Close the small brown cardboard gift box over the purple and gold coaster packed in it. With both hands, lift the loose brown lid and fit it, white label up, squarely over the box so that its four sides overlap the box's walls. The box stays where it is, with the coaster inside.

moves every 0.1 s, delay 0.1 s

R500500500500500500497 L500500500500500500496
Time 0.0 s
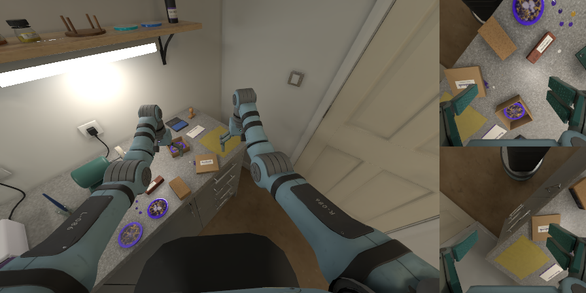C546 R516615360500600500400500494120e529577305 L436630360500600500400500494120e439579300

R499500501501503501500 L501498501500500499500
R497500503502507503495 L503496502501500498489
R496500505503510505500 L504494503502499497500
R495500506504513507495 L505493504502499496493
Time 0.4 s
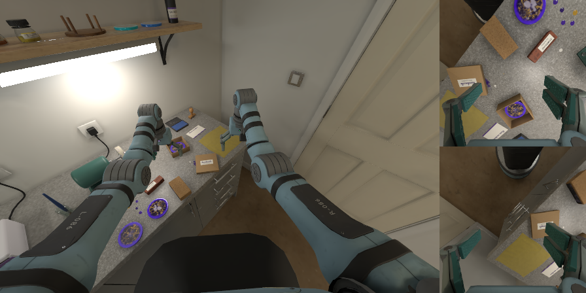C546 R515615362496600503400496503113e530578305 L437628361503600501400503493109e439579300

R494500507504515508500 L506492504502499495500
R494500507504516508495 L506492504502499495493
R494499507504516509500 L506491505502500495500
R493498506503515510496 L505491505502500495493
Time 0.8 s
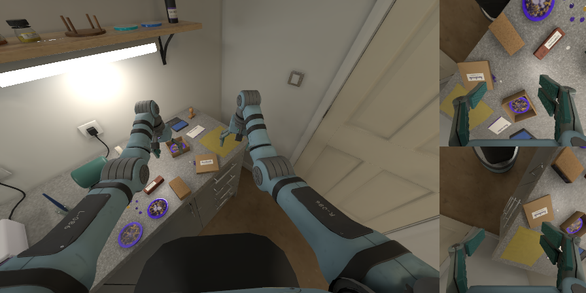C546 R513615365485598511405483527102e532581304 L440625363510599504401510493095e438577301

R493497506502515510500 L505491505503499495500
R494497506502515509495 L506491504503499495493
R495497506502515510500 L506490504502499495500
R495496506502515510496 L505490504502499495494
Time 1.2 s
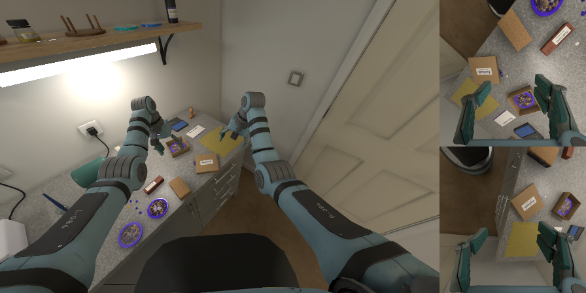C546 R510614368474595519418468547093e533584303 L442620365517598508402518492082e437576301

R495496505501515510500 L506490504502500495500
R494495505500514511495 L506490504502500495493
R494494504500514512500 L506489504502500494500
R495494504500514512496 L506489504503500494493
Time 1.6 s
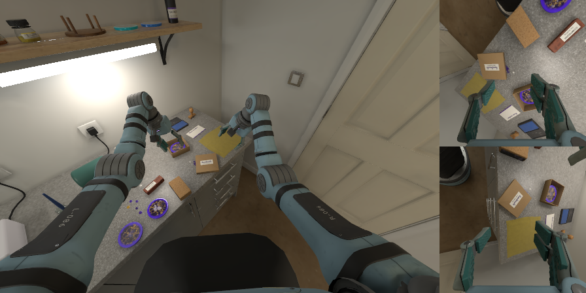C546 R507612370464590526437456564083e535587301 L445616367525596511404526492068e436574302

R495493504499514512500 L505489504502500495500
R495492503499514512495 L505489503502499495493
R495493502499513512500 L505488503502499495500
R495492503498512512497 L505488503502500495496
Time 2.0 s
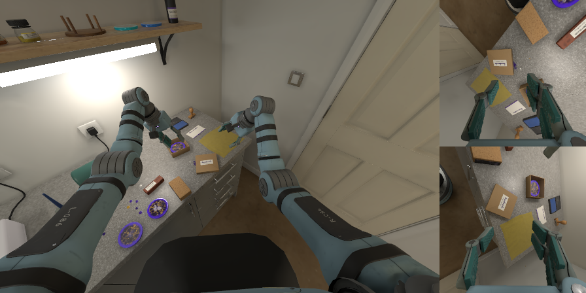C546 R505609371455583534461448576073e537590300 L447611369532594515406533492054e435572302

R496491502498512513500 L506488504502500495500
R496490502498513513500 L506488503502500495500
R496491501497512513500 L505488502502500494500
R496490500496511514500 L505487503503500494500
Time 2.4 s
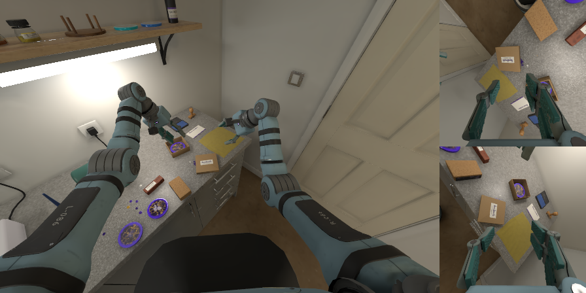C546 R503604372447575540487446583070e538593298 L449606370539590518409541493050e434570303

R496489499496511514500 L505487503503500495500
R496489499496510514500 L505487502502500495500
R496489499496510515500 L505487502502501495500
R497488499495510515500 L505487502502501495500
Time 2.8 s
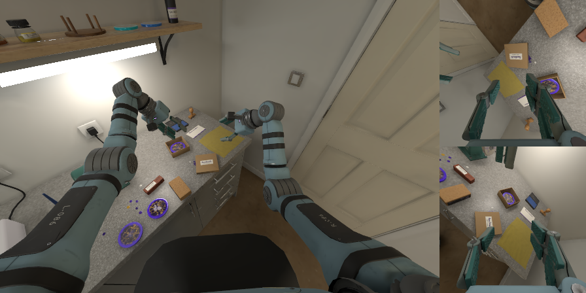C546 R501599372439565545513452587070e541596297 L452600371546586521412548496050e433569303

R497488498495509514500 L505486502502500494500
R497488497495508515500 L505486502502500494500
R497487496494508515500 L505486502502500495500
R497487495493508515500 L505486501502501495500
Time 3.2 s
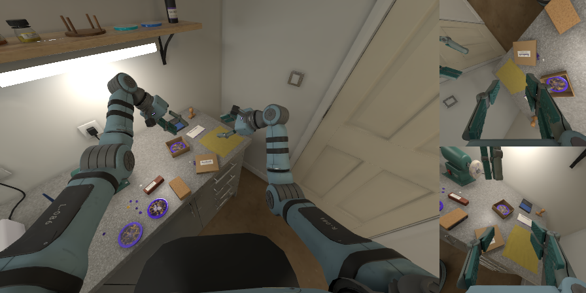C546 R500594371432555549534465587070e542599295 L454594372552582523416554497050e432567303

R497487495493507515500 L505485501502501495500
R497486494493506516500 L504485501502501494500
R497486493493506516500 L504485500502500494500
R498486493493506516500 L504485500502500495500
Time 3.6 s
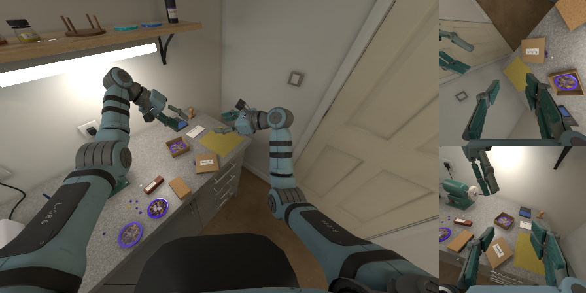C546 R499588368426544551550484585070e544601293 L456587373559577525421561500050e431565303

R498486492492505516500 L504485500502501495500
R498487491492503515500 L504484500502501495500
R498486491492503515500 L504484500502501495500
R498485490491503516500 L504484499502501494500
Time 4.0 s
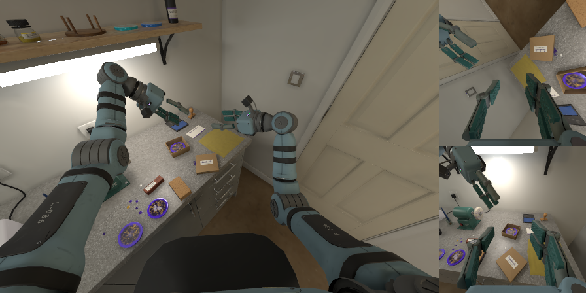C546 R498582365421532552557508582070e546604290 L457580373565571526425567502050e430563304

R498487491492502514500 L504487499502501495500
R498490493494501511500 L503490499502501496500
R499495496497500507500 L501493500
R500498498
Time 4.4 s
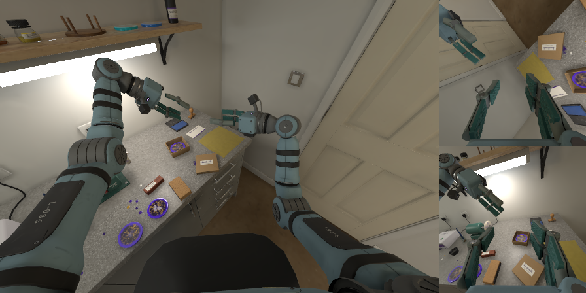C546 R497577362417523551556525579070e548606289 L459575373569567527429571505050e429562304

R500499500500500500500
R500500500
hold
R500501500 L500501499
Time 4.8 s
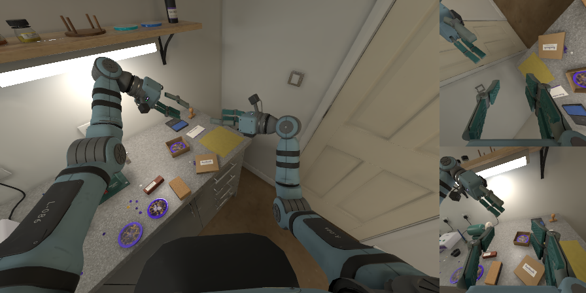C546 R497577361417523551556525579070e548606289 L459575373569567527430571505050e429562303

R500504500e500504500 L500504499e500504500
R500508499e500508500 L500508500e500507500
R500512500e500513501 L500512500e500512500
R500515500e500516502 L500515500e500516500
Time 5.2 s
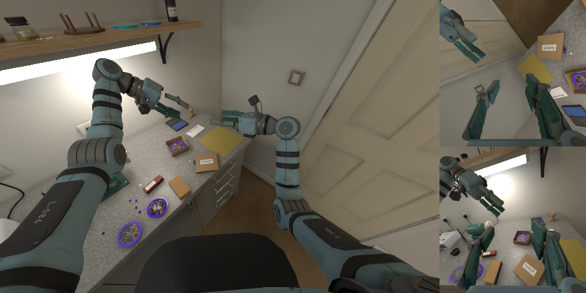C546 R497578361417523551556525579070e548606289 L459576373569567527430571505050e429563304

R500519500e501520501 L500519500e500520500
R500522500e501522500 L500522500e500522500
R500526500e501524498 L500526499e500525499
R500524500e501523498 L500525499e500524500
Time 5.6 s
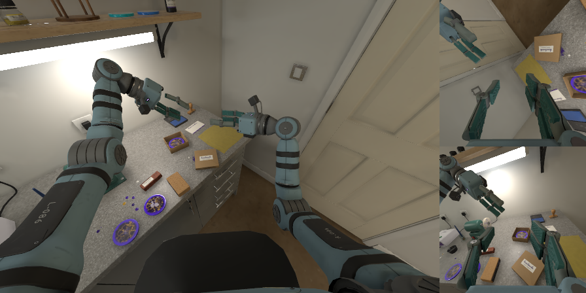C546 R497579361417523551556525579070e548606288 L459577373569567527429571505050e429564303

R500521500e501521500 L500521500e500520500
R500520499e500520500 L500519500e500519500
R500519499e500519501 L500518500e500518500
R500518500e500519501 L501518499e500519500
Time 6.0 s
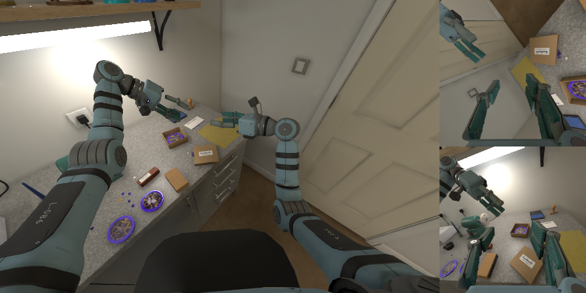C546 R497579361417523551556525579070e548606288 L459577373569567527430571505050e429564303

R500519500e501520501 L501519499e500520500
R500520500e501520500 L500520500e500519500
R501520500e501520500 L500520500e500519500
R500519499e501520501 L500519500e500519500
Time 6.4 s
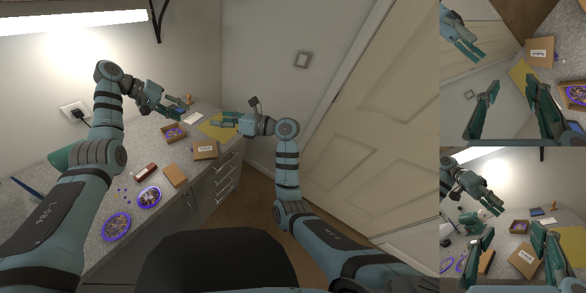C546 R497579362417523551556525579070e548606288 L459577373569567527430571505050e429564303

R500520499e500521500 L500520500e500520500
R500519500e500520500 L500519499e500519500
R500519500e500519500 L500519499e500519500
R500518500e500519501 L500518500e500518500
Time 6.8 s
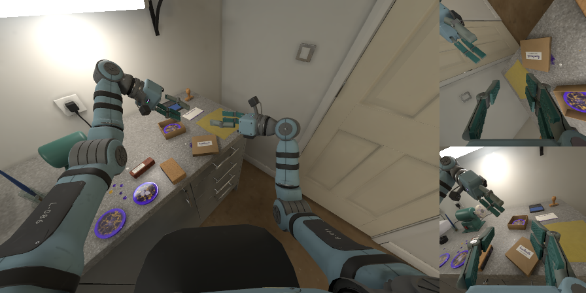C546 R497579361417523551556525579070e548606288 L459577373569567527429571505050e429564303

R500520500e500520500 L500520500e500520500
R500519500e500519500 L500519500e500519500
R500518500e500519500 L500518500e500518500
R500519499e500520500 L500519499e500519500
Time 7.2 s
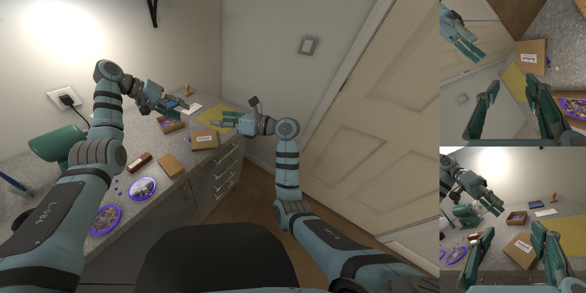C546 R497579362417523551556525579070e548606288 L459577373569567527430571505050e429564303

R500520499e500520500 L500520499e500520500
R500519500e500519500 L500519500e500519500
R500520500e500519500 L500520500e500519500
R500519500e500519500 L500519500e500519500
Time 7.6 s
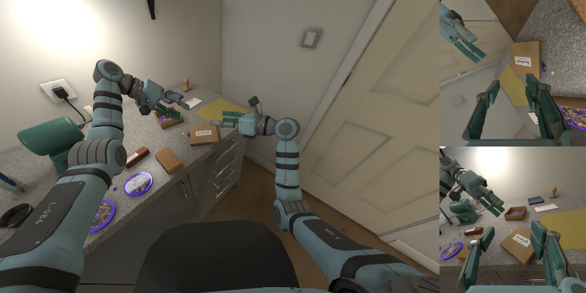C546 R497579361417523551556525579070e548606288 L459577373569567527430571505050e429564303

R500518500e500519501 L500519500e500518500
R500518500e500519501 L500518500e500518500
R500521499e501521500 L500520499e500521500
R500519499e501520500 L500519499e500520500
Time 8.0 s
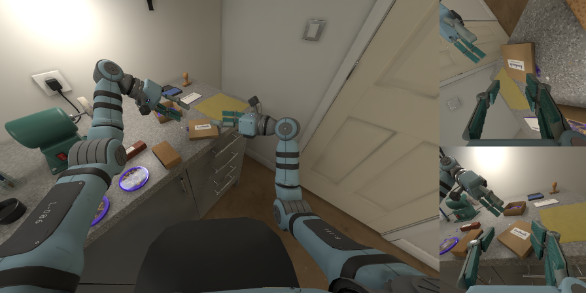C546 R497579361417523551556525579070e548606288 L459577373569567527429571505050e429564303

R500516500e500518502 L500517500e500517500
R500513500e500516503 L500513500e500513501
R500509500e500511502 L500508500
L500503499
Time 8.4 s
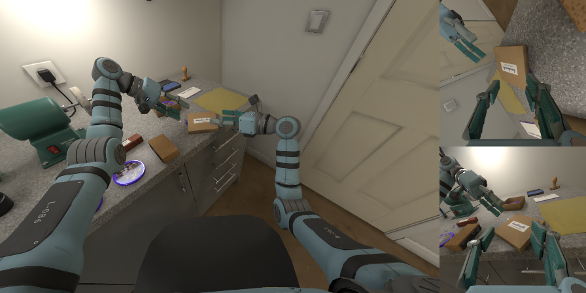C546 R497577361417523551556525579070e548605289 L459575373569567527430571505050e429562303

L500501499
hold
hold
R501505499 L502505499
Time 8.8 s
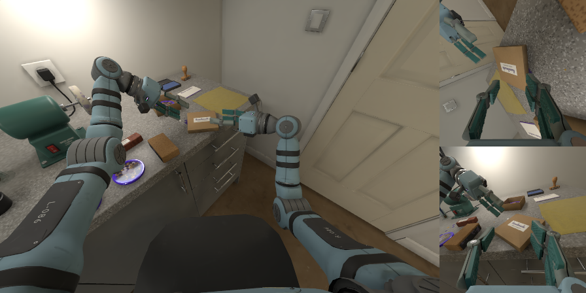C546 R497577361417523551556525579070e548605289 L459575373569567527430571505050e429562304

R502509497 L504510499500501500500
R501512498499500501500 L505512499
R498514499 L505513499
R496512499500500500500 L505512497
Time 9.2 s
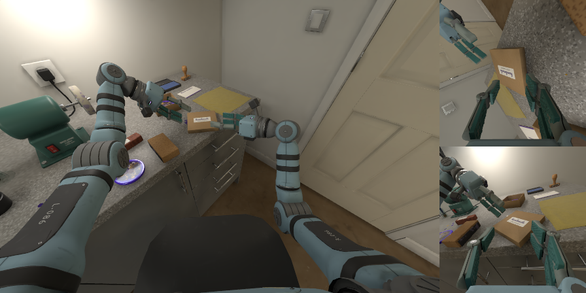C546 R497582361417523551556526579070e548608286 L460580372569567527429571506050e430567303

R495510499 L505510493
R495507499 L506507492
R495504498 L507505493
R495502498 L506503496
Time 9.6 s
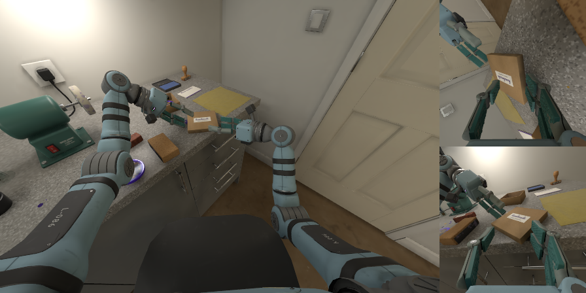C546 R495585360417523551556526579070e545610284 L463583369569567527429571505050e431573301

R495501499 L505501500
R495501499 L505500501
R496501499 L504500500
R496501499 L503500500
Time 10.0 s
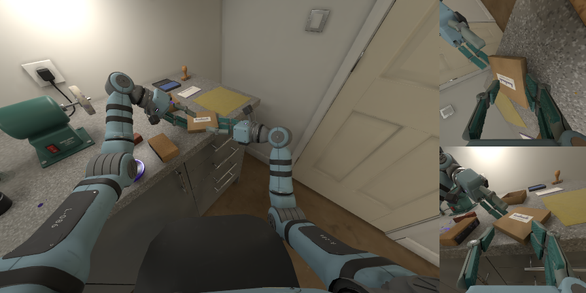C546 R493585360417523552556525579070e543610284 L465584369569567527429571506050e432574302

R496501500 L503500501
hold
L502501500
hold
hold
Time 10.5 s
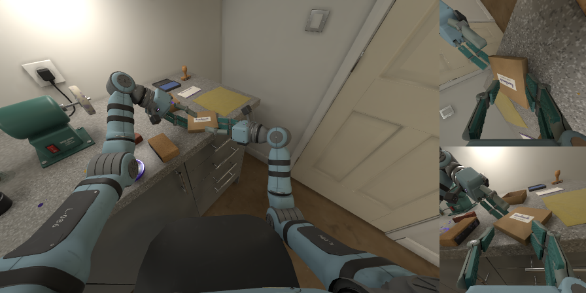C546 R493585360418523552557525578070e542610283 L465584370569567527429570506051e432573302

R498499500 L502499500
R497497500 L503497500
R497493500 L502494500
R497490500 L502491500500500499500
R496488501 L501488501
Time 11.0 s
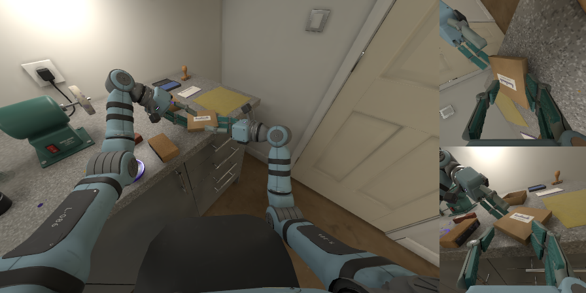C546 R492583360418524552557525578071e542609284 L465581370569568527429570505051e433572302

R494487502 L499486501500499499500
R493486504501498501500 L498486502
R492485505 L497485503501498499500
R491485505501498500500 L495485503501498499500
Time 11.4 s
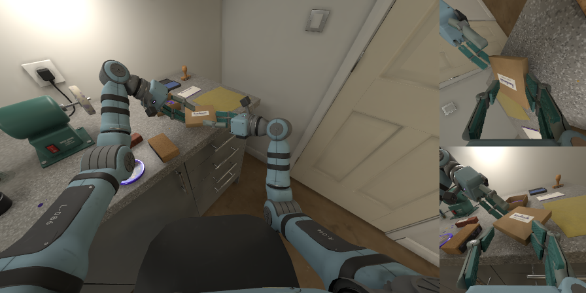C546 R491577362418524552556525579071e540605288 L464575371568567529429570504051e432567303

R489486506 L493486504501497500500
R486488508502499501500 L491488505502496500500
R484490510503499500500 L489490506502496499500
R482493511503499500500 L487493507502496499500
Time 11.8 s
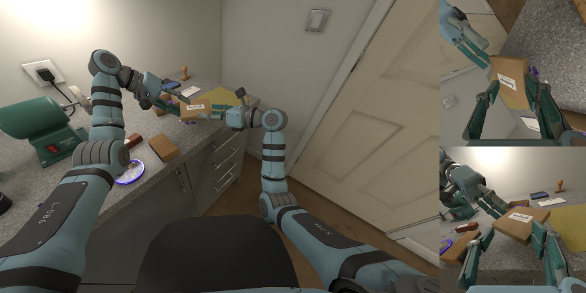C546 R486572365417523551556522580071e536600292 L459570373566568534428569501051e429563303

R481496513502499500500 L486495508502495500500
R479497514503499500500 L484497509503494500500
R477499515503500500500 L483498510503493500500
R475500516503500500500 L481499510503493500500
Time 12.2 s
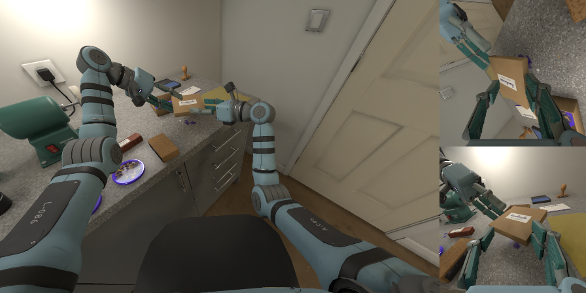C546 R477572372418522552556518581071e530595294 L451568376561567542427568497051e426562303

R474500516504501500500 L480500511503493500500
R474501516504501500500 L481501511503493500500
R475502516503501500500 L482501511503493500500
R476502515503501500500 L483501511503493500500
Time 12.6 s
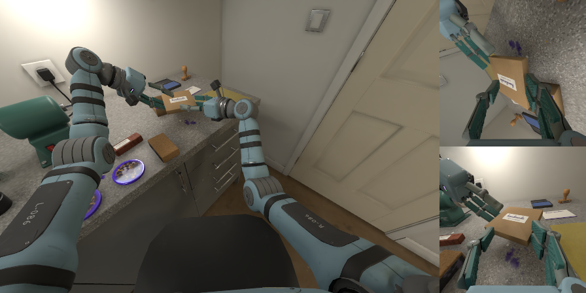C546 R467573379419521554557513581071e524589296 L441569381556566550427568492051e422561302

R477502514503501500500 L484502510503494500500
R478503513503501500500 L485502510503494500500
R480503512503501500500 L487502509503494500500
R482502510502501500500 L489502508503495500500
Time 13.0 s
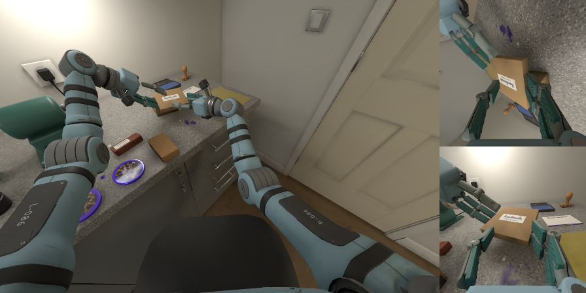C546 R458574386420519557559509580071e521583299 L434570385550565557427567487051e420561301

R485501508502501500500 L491502507502496500500
R487501507502501500500 L493501506502497500500
R489501505 L495501505502497499500
R491500503501500501500 L496501504
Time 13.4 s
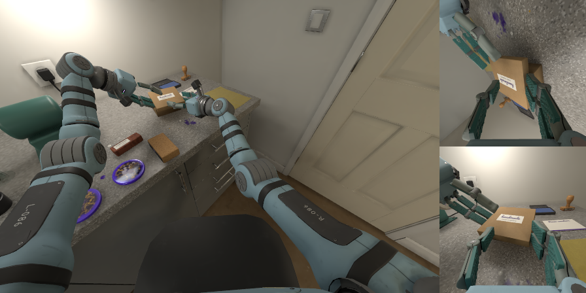C546 R453575390422518559561506579071e519577300 L429571387546564561427567485051e419561301

R492500502 L497501504501499499500
R493500502 L499500503501499500500
R495500501500500500500 L500500502501499500500
hold
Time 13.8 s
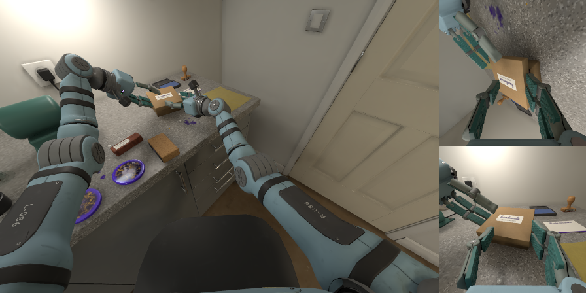C546 R451576391422517560562506578071e518574301 L428571388544564562427566484051e419560301

L502500501
hold
hold
R498500499499498500500 L502500500500499498500
R498500499499497500500 L503501499500498498500
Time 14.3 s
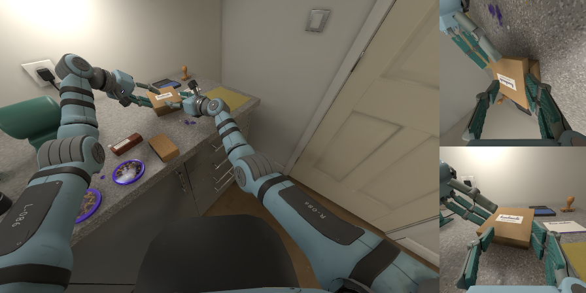C546 R451576391422518560562506578071e518574302 L427571388544564562427566483051e418560301

R498501498 L503503500
R498503498 L503504501
R498504498 L503505501
R498504498 L502505500
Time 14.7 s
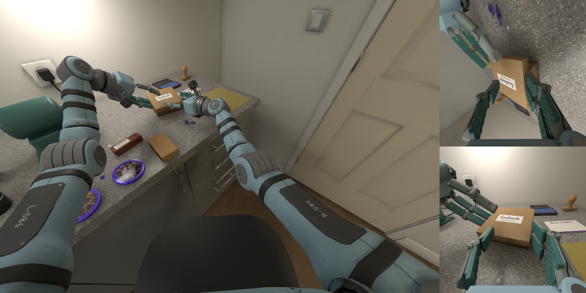C546 R451577391421518559561506579071e519573302 L427572388544564563428567482051e418562300

R498504498 L502505500
R498504498 L503504501
R498504498 L503504501
R498505498 L503505500
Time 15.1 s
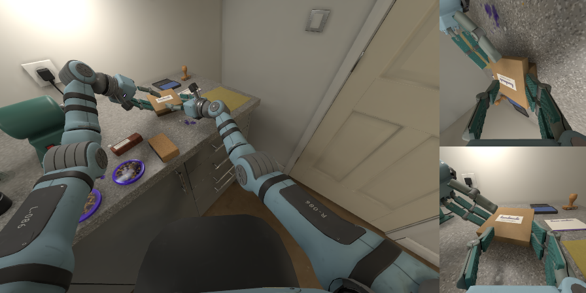C546 R451579391421518559561506579071e519574302 L427574388544564563428567482051e418564300

R498505498 L502505500
R498504498 L502504501
hold
L503501501
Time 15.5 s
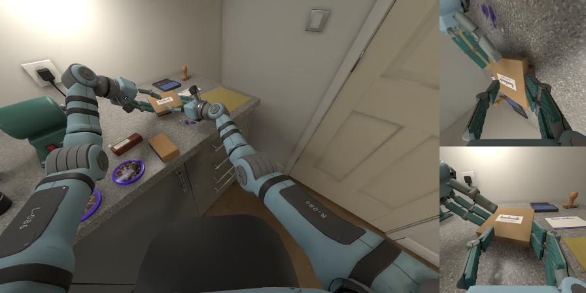C546 R451581391421518559561506579071e519574302 L427577388544564563428567482051e418565300

hold
hold
R500500500 L501500499
R502500501 L499500498
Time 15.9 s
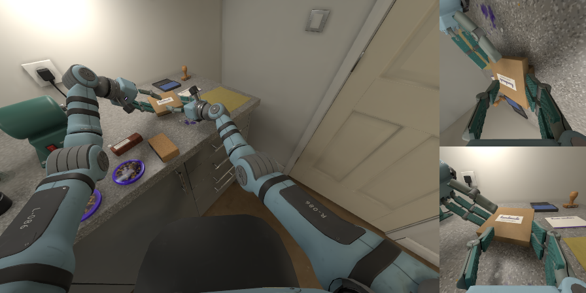C546 R451581391421518559561506579070e519574302 L427577388544564563428567482051e418566300

R504499502500499500500 L497499497500499499500
R505499502 L496499496498497498500
R506499499 L498499494495494497500
R508499496501499500492 L501498492493491497500
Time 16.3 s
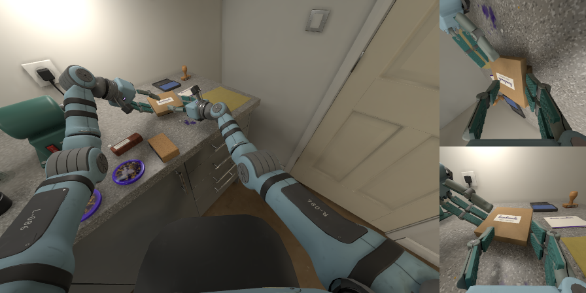C546 R453581392421518558560506580070e520574302 L426576386542565563431568476050e417567299

R509500495 L504497491491490497500
R510500494501499500476 L507498489490491496500
R510500495501499499500 L509500488491492496500
R510501497501499499478 L510501488491491497505
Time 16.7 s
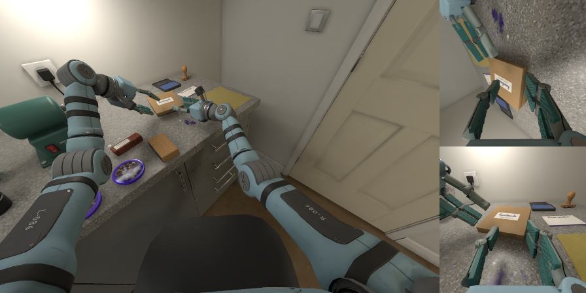C546 R457581390420518557559504581046e522581300 L429576381537571560439567458050e419570299

R508501499502498500500 L512501489490491497500
R505501499502498500500 L515501491490491497510
R500501497 L517502494491489497500
R495502494501499499500 L517504498492487497500
